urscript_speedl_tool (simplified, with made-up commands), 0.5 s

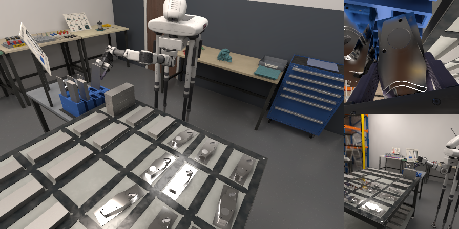R -536 643 1363, -39 71 -59, 92 25 -30, 68. Base. Camera 820, 4 58 81, 100 -6 0

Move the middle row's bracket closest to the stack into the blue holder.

speedl(in_tool([0.125, -0.151, 0.011, 0.00, 0.00, 0.63]), a=5)
rq_move(120)
set_base([0.000, 0.000, 0.000])
